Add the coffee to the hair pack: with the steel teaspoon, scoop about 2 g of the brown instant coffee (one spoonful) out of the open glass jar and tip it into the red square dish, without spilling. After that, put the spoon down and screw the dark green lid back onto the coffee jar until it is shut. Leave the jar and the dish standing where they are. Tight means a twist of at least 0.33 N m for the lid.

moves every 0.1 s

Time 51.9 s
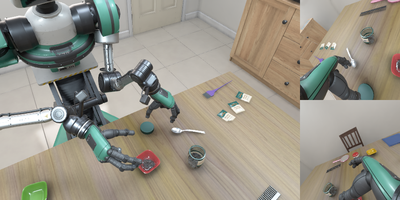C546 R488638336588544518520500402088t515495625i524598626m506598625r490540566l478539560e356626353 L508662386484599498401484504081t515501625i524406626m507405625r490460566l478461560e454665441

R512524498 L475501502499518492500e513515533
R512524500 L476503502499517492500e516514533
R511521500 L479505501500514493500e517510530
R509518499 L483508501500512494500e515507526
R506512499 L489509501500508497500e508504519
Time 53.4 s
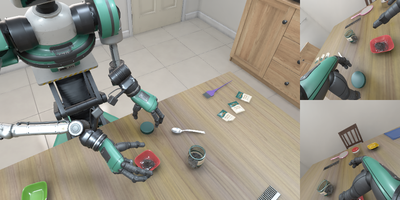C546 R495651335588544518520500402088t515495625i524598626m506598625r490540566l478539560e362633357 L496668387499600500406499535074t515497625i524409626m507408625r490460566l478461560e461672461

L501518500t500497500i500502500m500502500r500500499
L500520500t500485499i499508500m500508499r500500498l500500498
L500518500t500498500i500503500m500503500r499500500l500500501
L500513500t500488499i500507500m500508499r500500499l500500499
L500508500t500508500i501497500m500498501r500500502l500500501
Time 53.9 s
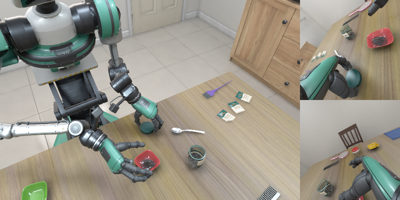C546 R495651335588544518520500402088t515495625i524598626m506598625r490540566l478539560e362633357 L496677386500600500406499535060t515489625i523414626m507414625r490460565l479461559e459673466

Li500497500m500497500r500500501
hold
hold
Lt500497500i500504500m500505500
hold
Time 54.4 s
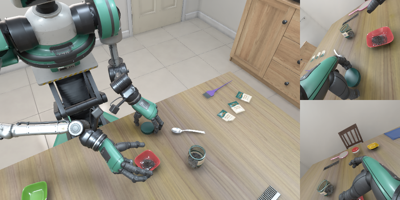C546 R495651335588544518520500402088t515495625i524598626m506598625r490540566l478539560e362633357 L496678386500600500406499535067t515494625i524412626m507412625r490460566l479461559e459673467

Li500504500m500505500
Lt500497500i500504500m500505500
Li500504500m500505500
Lt500497500i500504500m500505500
Lt500497500i500505500m500505500
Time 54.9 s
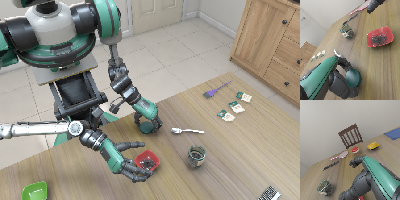C546 R495651335588544518520500402088t515495625i524598626m506598625r490540566l478539560e362633357 L496678386500600500406499535056t515490625i524418626m507420625r490460566l479461559e459673467

Lt500497500i500505500m500505500
Lt500502500i500505500m500499500
Lt500500499i500501500m500501500
Lt501484498i499506499m500507498r500500499l500500499
Lt502467494i499513497m499515496r500500497l501500497
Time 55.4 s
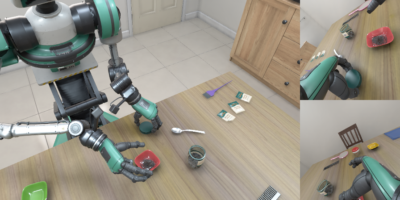C546 R495651335588544518520500402088t515495625i524598626m506598625r490540566l478539560e362633357 L496678386499600500406499535052t515490624i524423626m507423625r490460566l479461559e459673467

Lt503459490i498519496m499519494
Li498519496r500500497l501499497
Lt503459489i498522495m500521493r500500497l501500497
Ll500500498
Lt503459488r500500497l500500498
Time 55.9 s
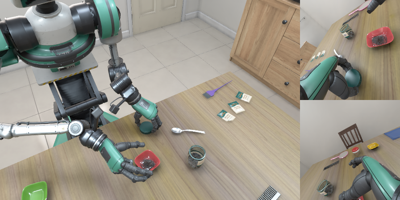C546 R495651335588544518520500402088t515495625i524598626m506598625r490540566l478539560e362633357 L496678386500600500406499535049t515488625i524424625m506424625r490460561l479461555e459673467

hold
Lr500499497l500499498
L501497500
L502491498500499500500
L506482495500497500500r500499499l500499499
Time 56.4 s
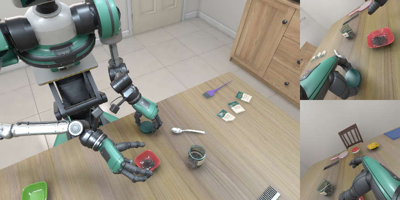C546 R495651335588544518520500402088t515495625i524598626m506598625r490540566l478539560e362633357 L496676386500600500406500534049t515488625i524424625m507424625r490459558l479460552e460673466

L510474492500495500500
L515468487500493500500
L521465481500490500500r499499499l500499499
L527467476500486500500
L532472473500483499500
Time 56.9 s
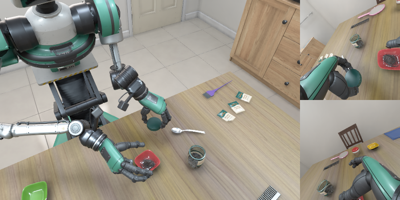C546 R495651335588544518520500402088t515495625i524598626m506598625r490540566l478539560e362633357 L505661378499600500402499519048t515488625i524424625m507424625r490458556l478458551e465667447

L533478472500482499500
L533483472500481499500
R503501502 L530488473500481499500
R509503503 L528493476500481499500
R518506506 L526497478499481499500e514471476
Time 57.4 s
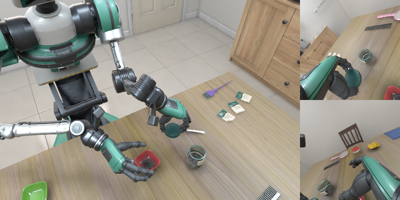C546 R496652336588544518520500402088t515495625i524598626m506598625r490540566l478539560e364634357 L521653365499600501401499486048t515488625i524424625m507424625r490458556l478458551e472652428

R529509510 L525499479499481499500e518470480
R537513513 L525501480500482499500e521468482
R541515515 L525502480500484499500e521464483
R542515515 L524502481499487499500e520462486
R542514515 L521501483499490499500e516462488
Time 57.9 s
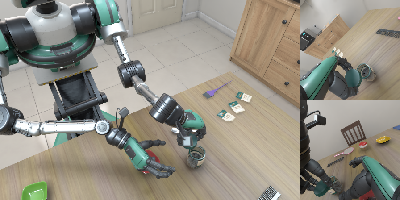C546 R514659342588544518520500402088t515495625i524598626m506598625r490540566l478539560e382637363 L534654354499600501410500457048t515488625i524424625m507424625r490458556l478458551e482634418

R539515514 L516502487499493499500e511468490
R537516512 L512502491499496500500e507476493
R533516509t500502500i500498500e537493523 L507501494499498500500e504485496
R528515507t500510501i499495501m500495500r500500499l501500499e534489521
R523512505t500501500i500499500m501498500r500500499e530489521
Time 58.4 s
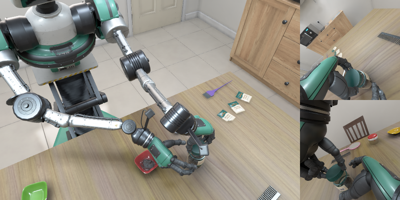C546 R533667347588544518520500402083t515499625i524596626m506597625r490540566l479539560e402635375 L540654349500600500413500450048t515488625i524424625m507424625r490458556l478458551e485622415

R520509504t500507501i500497500m500496500e528491524
R515507503500500500500t501519500i499490500m500490499r500500498l500500498e523492522
R510505503t500499500i500501500m500499500r500500501l500500501
R505503501t500492498i500503499m500503500r500500501l500500501
hold
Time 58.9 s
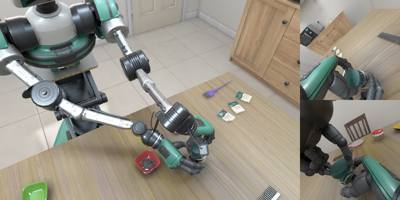C546 R540671349588544519521500402074t515504625i523594626m506592625r490540566l479539560e413631385 L540654349500600500413500451048t515488625i524424625m507424625r490458556l478458551e485623415

Rm500503500
R500499501t500498500
hold
Rt500503500i500498500m500499500
R498500499t500513501i500493501m500495500r500500499l500500499
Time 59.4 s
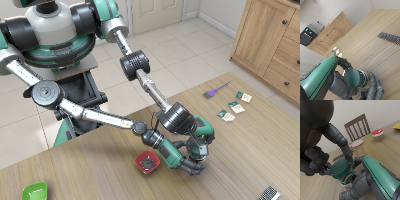C546 R540671349588544518520500402081t515498624i524595625m506595625r490540566l479539560e413631385 L540654349500600500413500451048t515488625i524424625m507424625r490458556l478458551e485623415

Rt500502500i500496500m500498500r499500500l500499500
Rt500504500i500494500m500495500r499500500
Rt500502500i500496500m500495500r500500501
Rt500503500i500495500
Rt500503500i500495500m500495500l500501500
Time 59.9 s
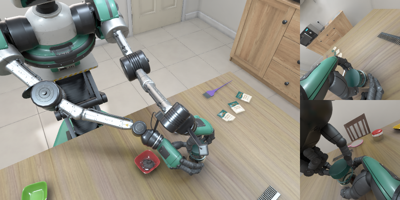C546 R539671348588544518520500402065t515507625i524586625m506587625r490540566l479538560e412632384 L540654349500600500413500451048t515488625i524424625m507424625r490458556l478458551e485623415

Rt500503500i500495500m500495500
Rt500503500i500495500m500495500
Rt500503500i500495500m500495500
Rt500503500i500501500m500495500
Rt500499500m500495500
